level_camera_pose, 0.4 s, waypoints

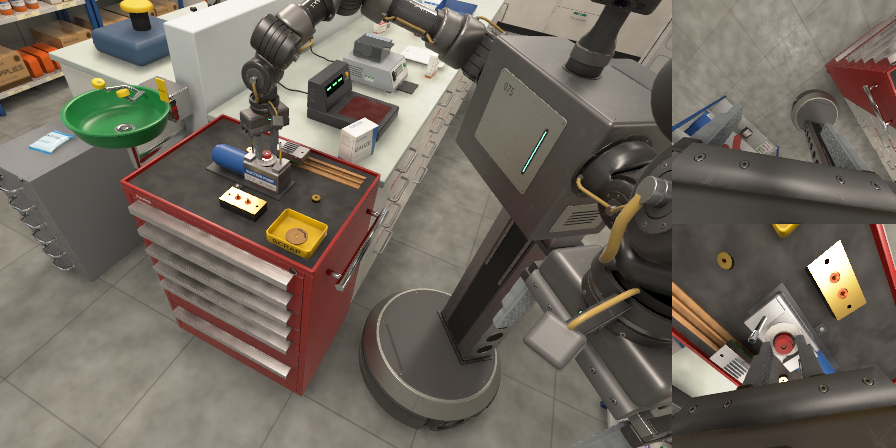R -123 578 803, 0 100 0, -77 0 -64, 34. L 220 320 136, 0 100 0, -21 0 98, 110. Camera 1576, 7 72 69, 100 -10 0
R469644451500600500423500436034 L555580284500600500479500598110

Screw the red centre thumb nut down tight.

R469645451500600500401500484000
